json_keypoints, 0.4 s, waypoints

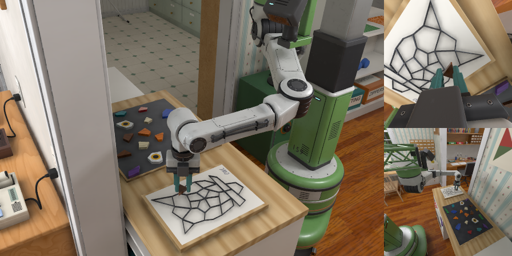R 831 230 73, -1 -1 -100, 85 -53 0, 24. Base. Camera 1259 920 818, -46 -70 -55, -84 54 3
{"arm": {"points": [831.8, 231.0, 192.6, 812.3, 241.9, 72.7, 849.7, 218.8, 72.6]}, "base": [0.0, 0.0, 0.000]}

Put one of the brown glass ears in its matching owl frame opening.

{"arm": {"points": [868.1, 319.8, 182.8, 851.3, 327.8, 62.7, 885.8, 311.7, 62.9]}}
